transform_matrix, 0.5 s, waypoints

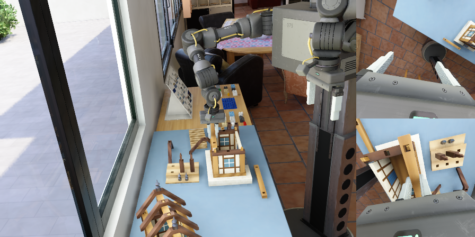R 466 -182 207, 0 0 -100, 88 -48 0, 21. L 442 400 540, 0 0 -100, -26 -97 0, 110. Base. Camera 1201 1052 978, -38 -82 -42, -89 45 -10
right matrix: 0.476 0.879 0.000 0.466 0.879 -0.476 -0.004 -0.182 -0.003 0.001 -1.000 0.207; gripper: 0.021
left matrix: 0.966 -0.258 -0.002 0.442 -0.258 -0.966 -0.003 0.400 -0.001 0.003 -1.000 0.540; gripper: 0.110
base: 0.000 0.000 0.000

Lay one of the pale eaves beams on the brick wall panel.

right matrix: 0.476 0.879 0.002 0.466 0.879 -0.476 -0.004 -0.181 -0.003 0.003 -1.000 0.202; gripper: 0.000
left matrix: 0.969 -0.248 -0.005 0.441 -0.248 -0.969 0.001 0.400 -0.005 0.000 -1.000 0.540
